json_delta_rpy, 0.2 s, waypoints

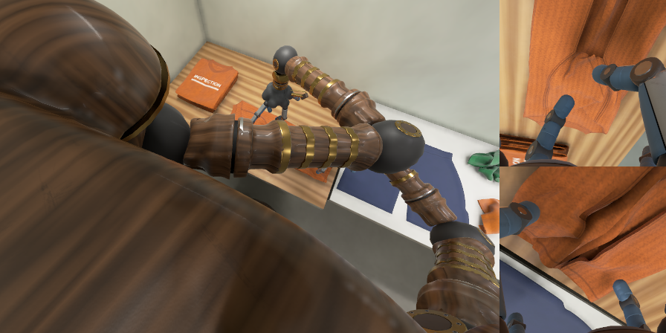R 572 -73 854, -1 0 -100, 99 16 -1, 134, tips 0 -77 179, 146 0 157, 0 77 179, -146 0 157. L 563 256 968, 0 0 -100, -34 -94 0, 39, tips 0 30 179, 146 0 158, 0 -29 179, -146 0 158. Base. Head 38 70. Camera 80 31 1658, 26 21 -94, 61 -79 0

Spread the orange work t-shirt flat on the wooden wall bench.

{"right": {"position": {"x": 0.2, "y": -1.4, "z": -14.8}, "rotation": {"roll": 0.1, "pitch": 0.1, "yaw": 1.0}, "thumb": {"thumb_x": 0.0, "thumb_y": -0.6, "thumb_z": -0.1}, "index": {"index_x": 0.1, "index_y": 0.0, "index_z": 0.1}, "middle": {"middle_x": 0.0, "middle_y": -0.1, "middle_z": 0.0}, "ring": {"ring_x": 0.4, "ring_y": 0.0, "ring_z": 0.4}}, "left": {"position": {"x": 0.0, "y": -0.1, "z": 0.2}, "thumb": {"thumb_x": 0.0, "thumb_y": -0.4, "thumb_z": 0.0}, "index": {"index_x": -0.1, "index_y": 0.0, "index_z": 0.0}, "middle": {"middle_x": 0.0, "middle_y": -0.1, "middle_z": 0.0}, "ring": {"ring_x": 0.3, "ring_y": 0.0, "ring_z": -0.2}}, "base": {"forward": 0.1, "left": 0.1, "turn_left": 0.0}}
